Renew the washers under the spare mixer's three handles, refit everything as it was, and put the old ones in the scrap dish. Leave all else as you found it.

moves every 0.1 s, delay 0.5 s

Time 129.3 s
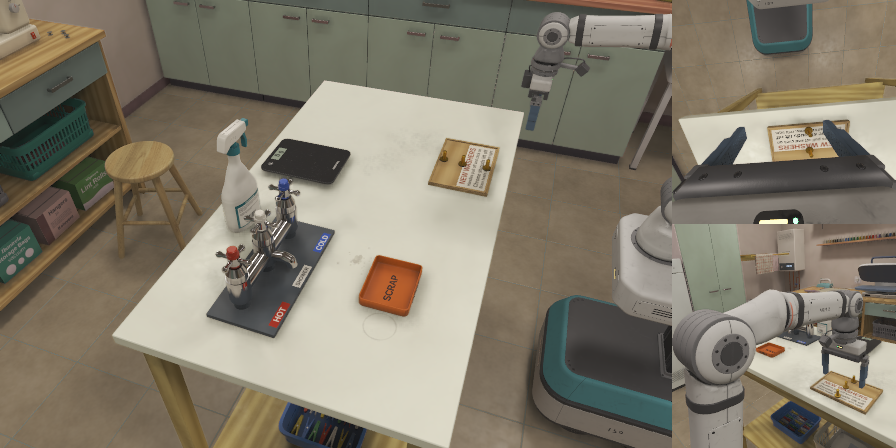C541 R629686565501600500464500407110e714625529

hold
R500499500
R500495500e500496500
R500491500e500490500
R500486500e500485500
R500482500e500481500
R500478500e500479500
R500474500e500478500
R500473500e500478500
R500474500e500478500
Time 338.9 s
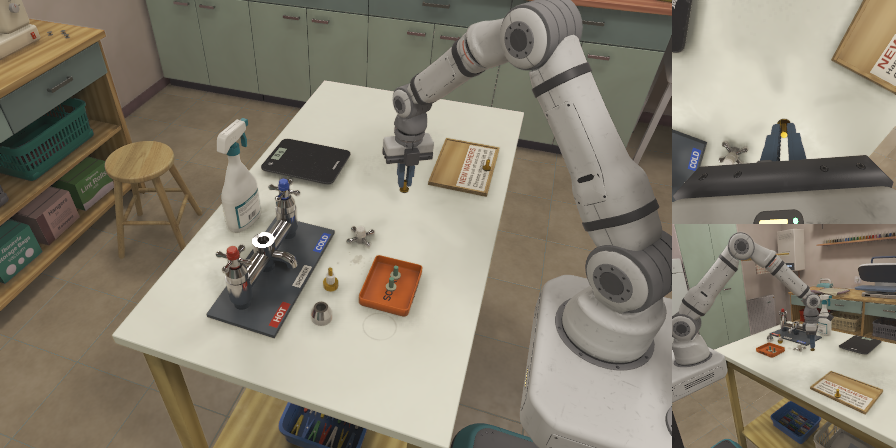C541 R538703515500600501599500517009e579584458

R452493470499491500500
R451492470499491500500
R452492471500490500500
R451493471500490501500
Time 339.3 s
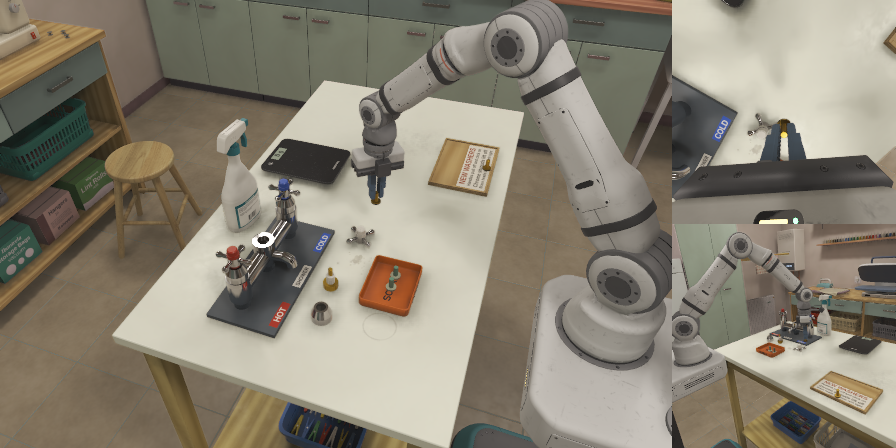C541 R520700500500600500595500531009e571583449

R450493472500491501500
R451493472500491500500
R451492472500490500500
R451493473500490501500
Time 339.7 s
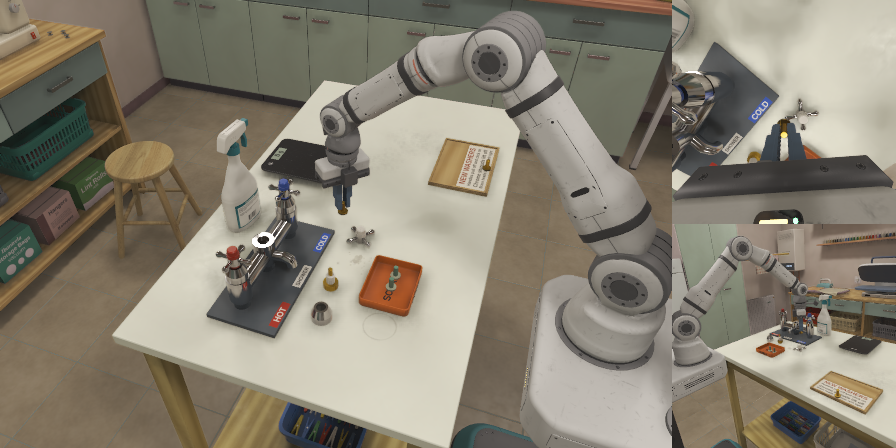C541 R500697488501600500590499543009e562585443

R454494475500491501500
R460496477499492500500
R472502484499494500500
R485507492500496501500
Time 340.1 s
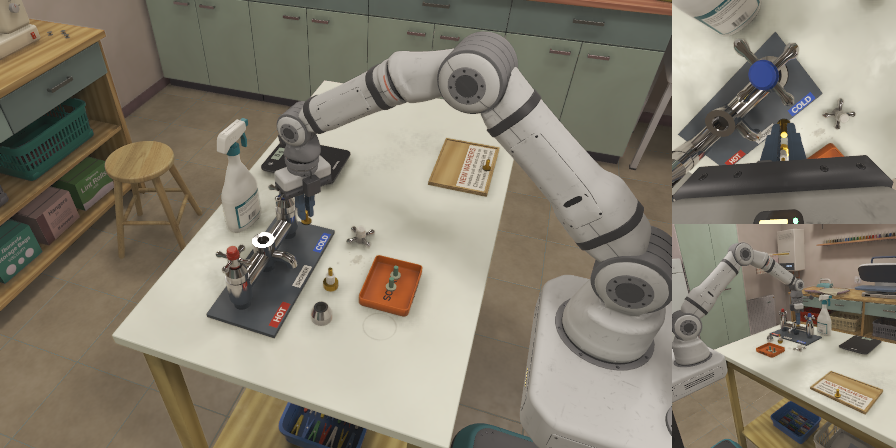C541 R479694476501600500583499555009e552591437

R495506497500498501500
hold
hold
hold
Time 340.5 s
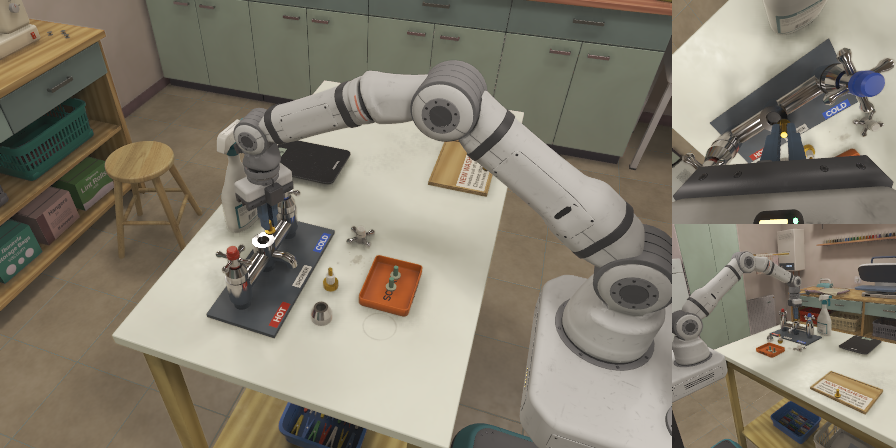C541 R461692466501600500576500565009e542600433

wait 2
R500500500
R500502500
R500504500
R500504500
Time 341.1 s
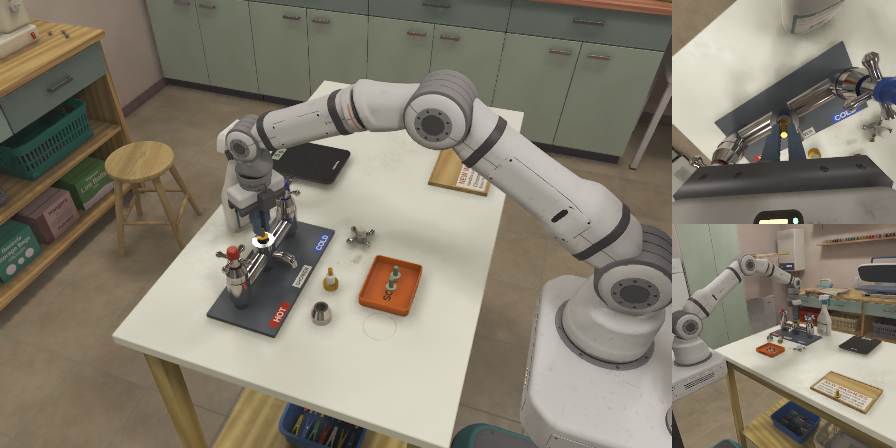C541 R459694465500600500574500567009e539603432

R500504500
R501505500
R501505500
R500505500
R500505500
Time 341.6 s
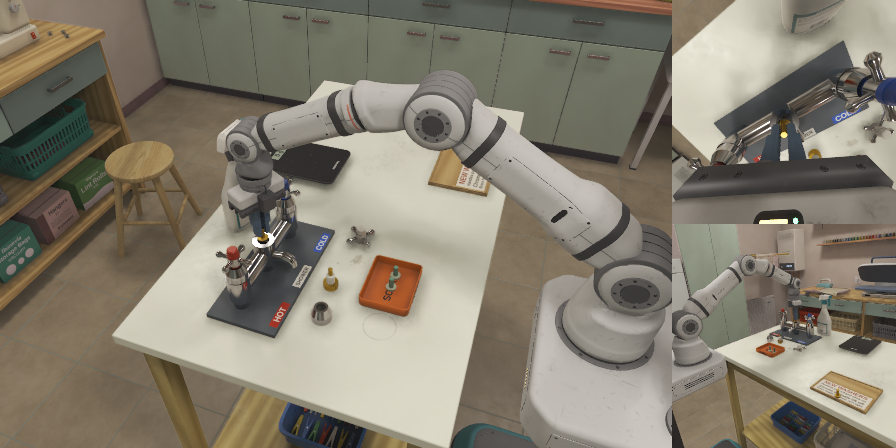C541 R458695465500600500574500567009e539603432

R500505500
R500504500
hold
hold
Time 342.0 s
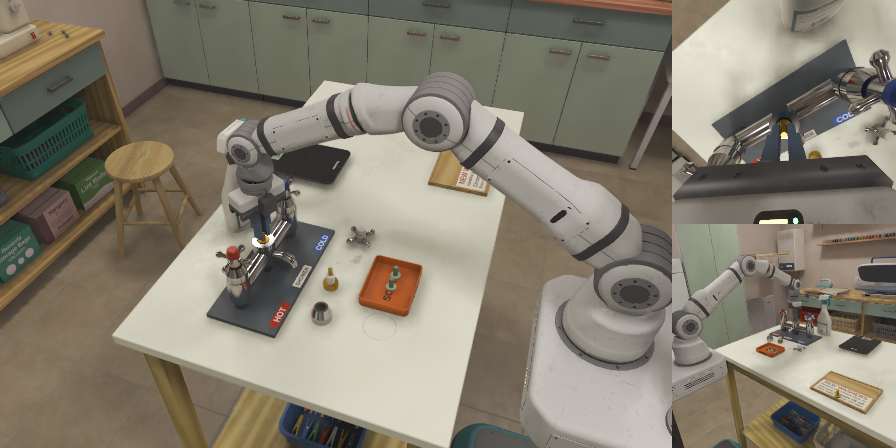C541 R459697465500600500574500567009e538604432

hold
R501500500500499500515
hold
R500500500500500500500
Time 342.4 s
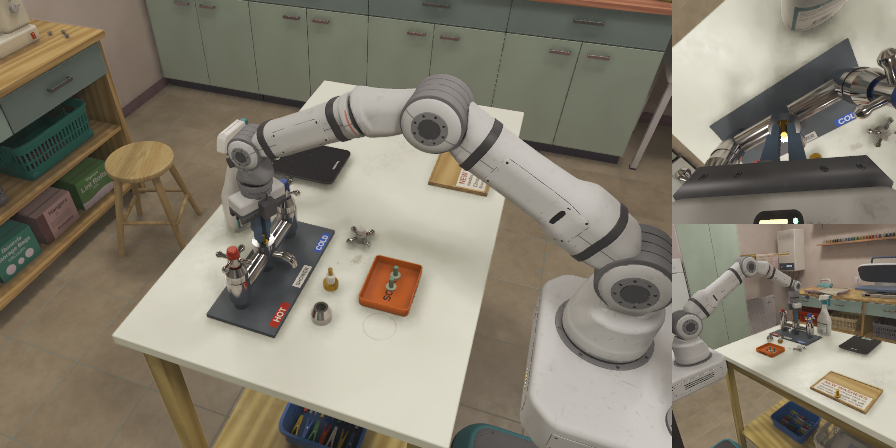C541 R458699465500600500574500567009e538605432

hold
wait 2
R501494500
R501486500
R507481498500500500521
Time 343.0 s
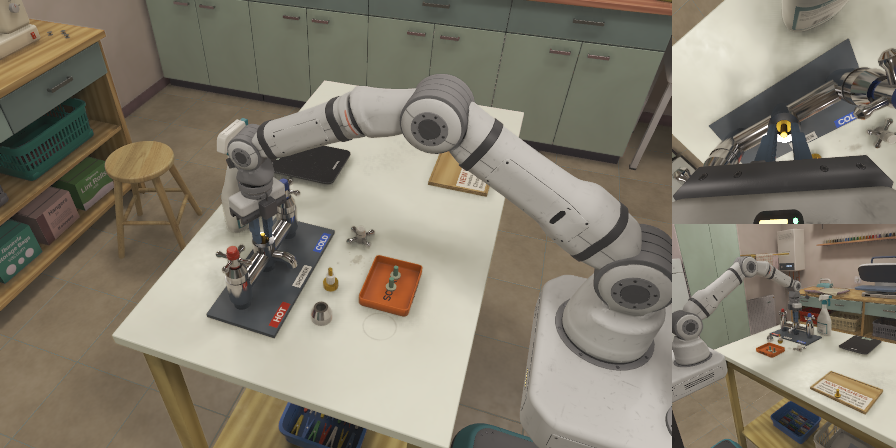C541 R458699465500600500573500568024e538605432

R518485494
R530495489
R540507485
R546515482
R549518482
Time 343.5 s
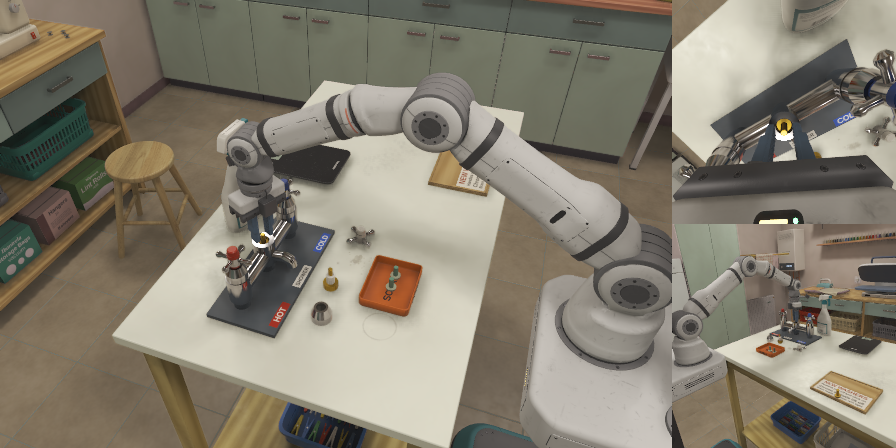C541 R459697465500600500574500568024e538604432

R547518483
R542517484
R534514487
R524509491
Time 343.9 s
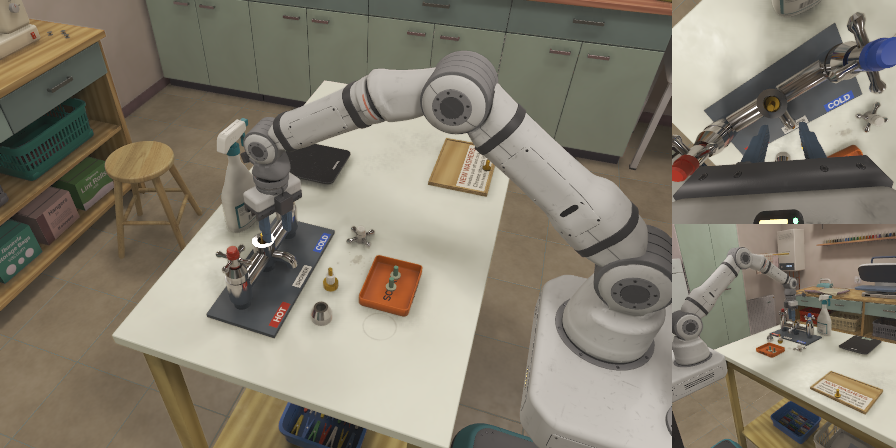C541 R469695461500600500574500568045e546593429

R513505496
R505502498
hold
hold
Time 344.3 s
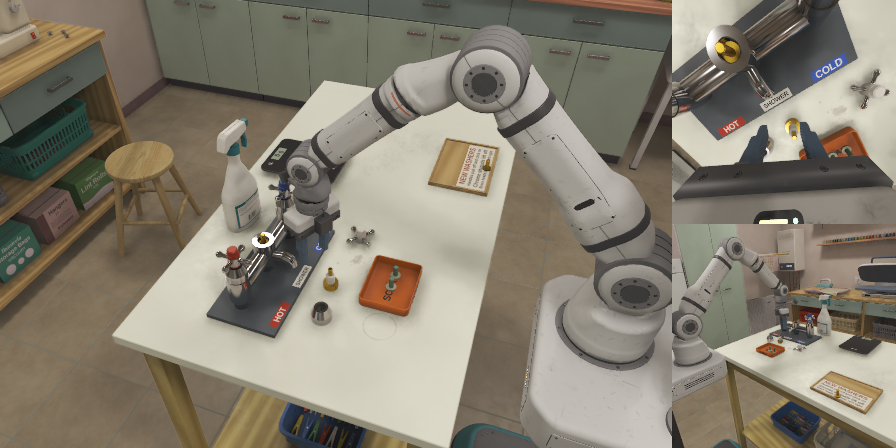C541 R488702454500600500574500568045e554584426

R500500500500501500500
hold
hold
R500499500
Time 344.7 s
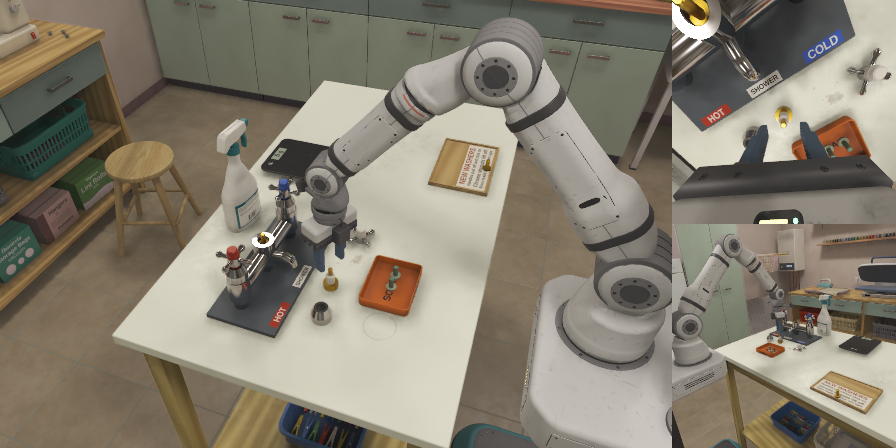C541 R495705451500600500574500568045e556582425

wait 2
R500507500
R500515500
R501523500
R501527500
R501526500
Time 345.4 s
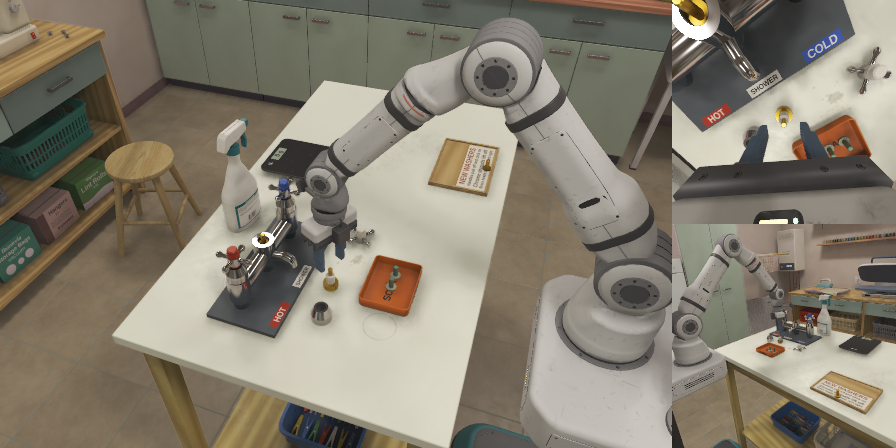C541 R495705451500600500574500567045e556582425

R500523500
R500517500
R500512500
hold
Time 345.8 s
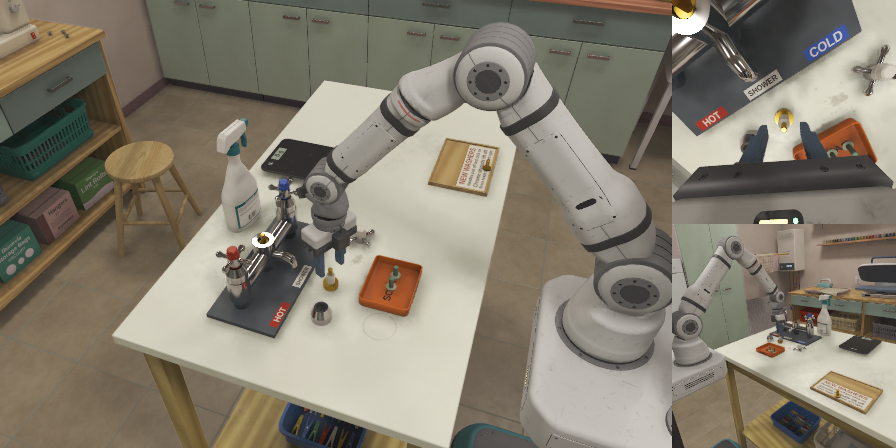C541 R495710451500600500574500567045e554584426

hold
hold
R501500500500500500475
hold
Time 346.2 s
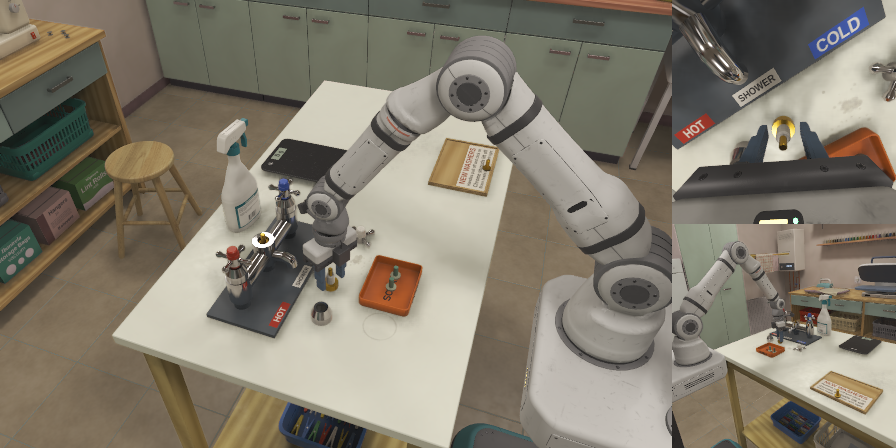C541 R495720451500600500574500567045e549589429

R500500500
hold
hold
hold
hold
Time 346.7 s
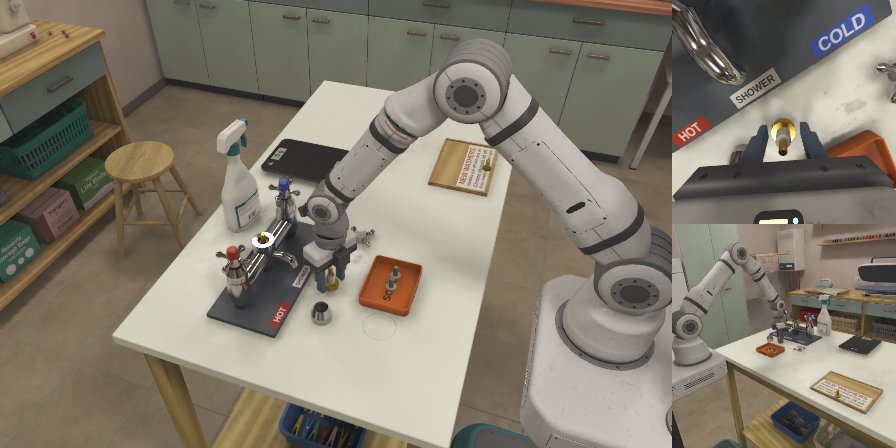C541 R495721451500600500574500567045e548590429

hold
R500491500
R499481500500499500500
R496468501
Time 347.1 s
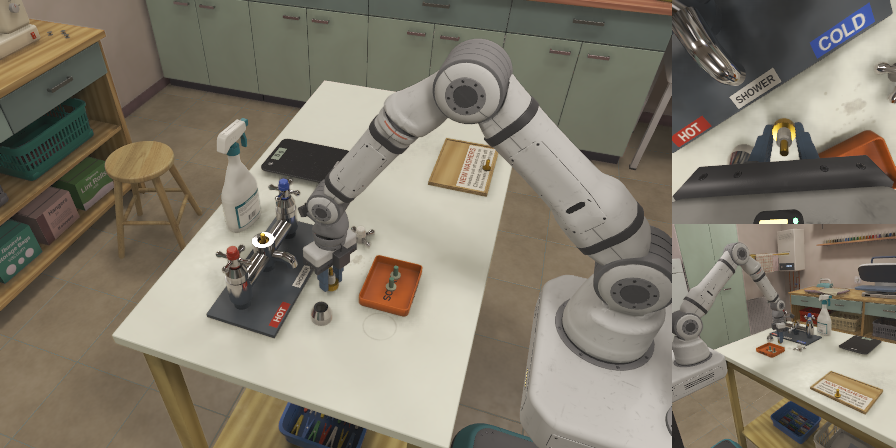C541 R495721451500600500574500567030e548590429

R491460503500498500500
R481455507500498500500
R472456511500498500500
R463461514500497500500
R458467515500497500500
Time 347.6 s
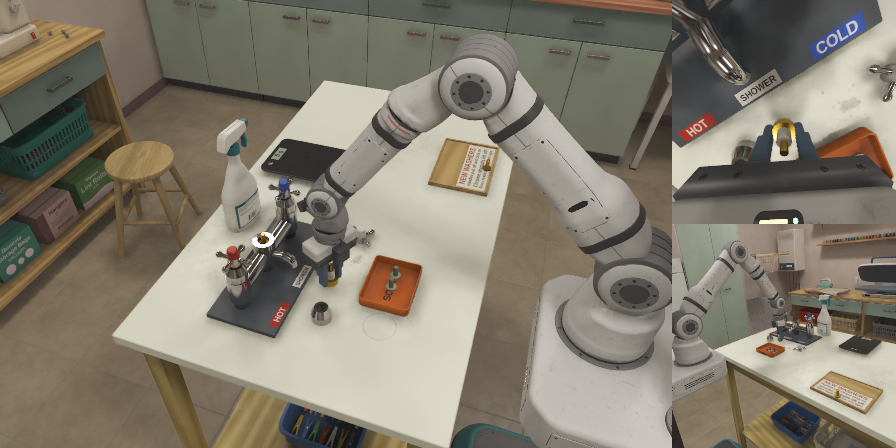C541 R495717451500600500574500568030e550588428

R454473517500497500500
R453479517
R456488516500498500500
R462497514501498500500
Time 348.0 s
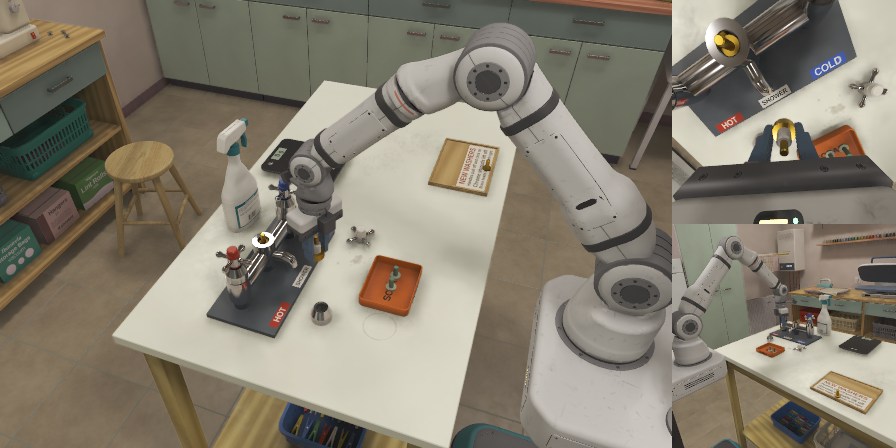C541 R486699455500600500572500570030e554584426

R476506510501498501500
R489511505
R497507501
hold
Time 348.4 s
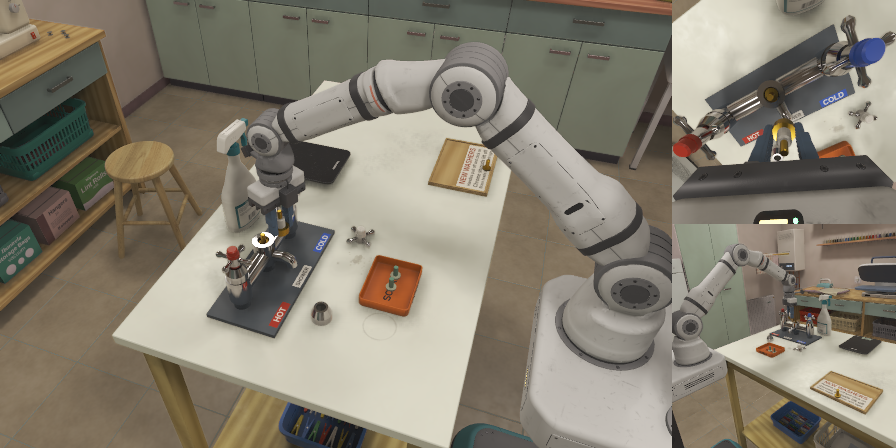C541 R467688462501600500569500572030e547591429

R500500500
hold
hold
hold
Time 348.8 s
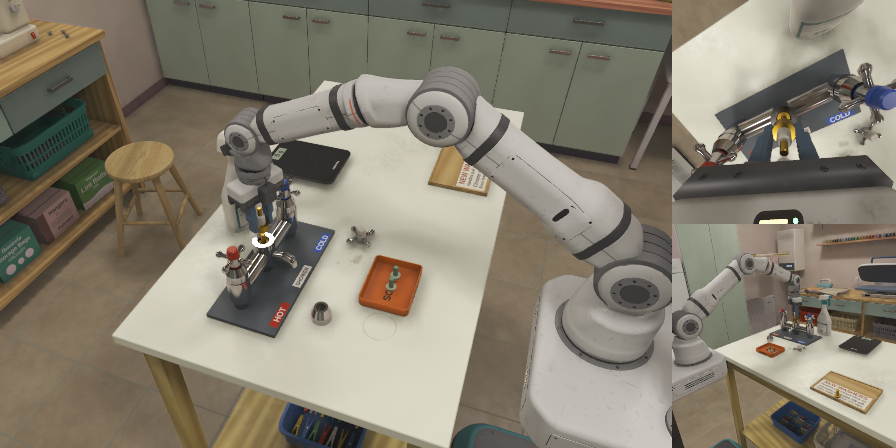C541 R459691465500600500568500574030e540602431

hold
R501501499
R501504499
R501505499
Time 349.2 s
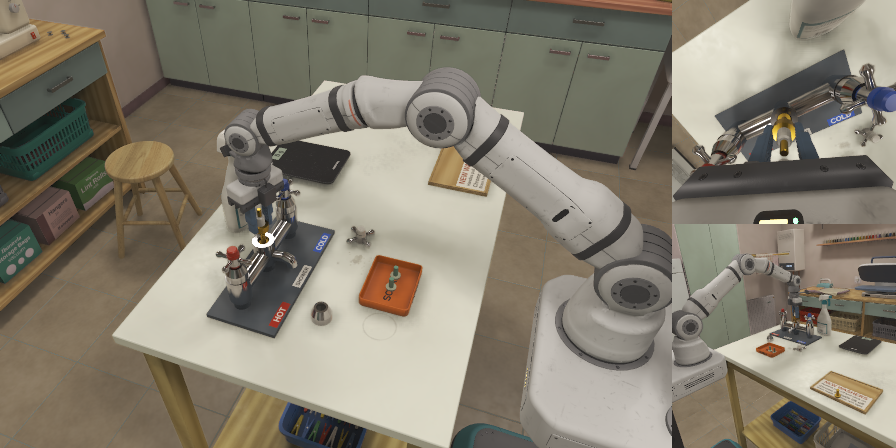C541 R458691465500600500568500574030e540602432

R500505500
R500504500
R500505500
R501505500
R501505500
R500504500
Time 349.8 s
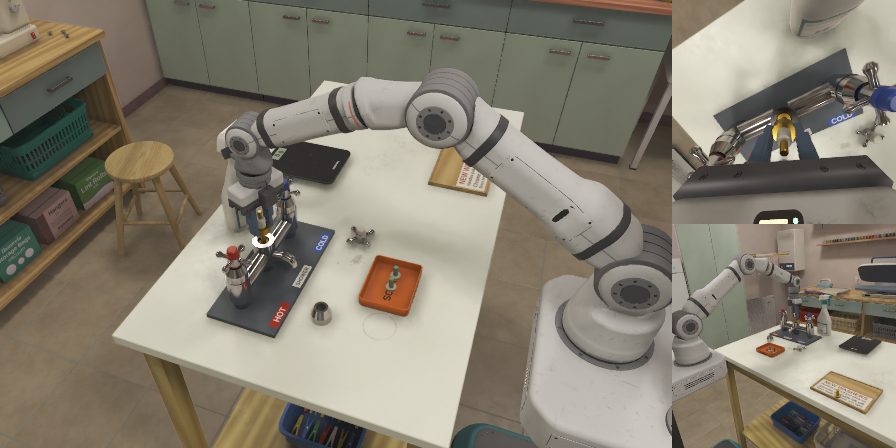C541 R459693465500600500568500574030e539602432

R500504500
R500505500
R501505500
hold
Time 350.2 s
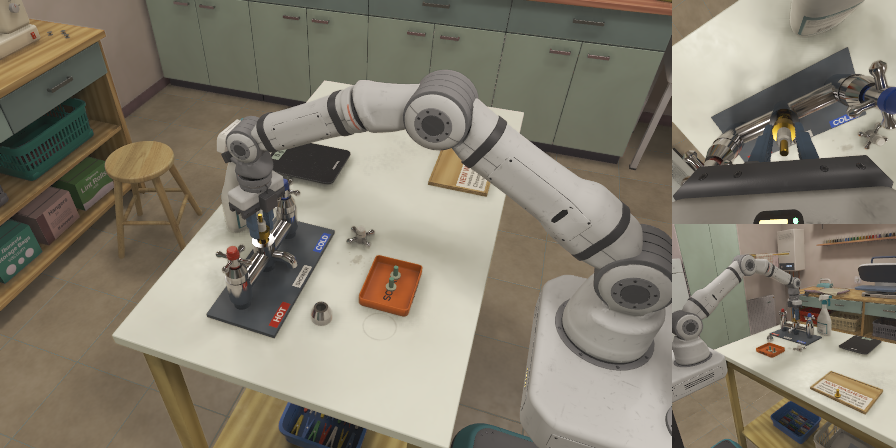C541 R459695465500600500568500574030e539603432

hold
R501500499500513500500
R501500499499528500500
R500500499499543500500
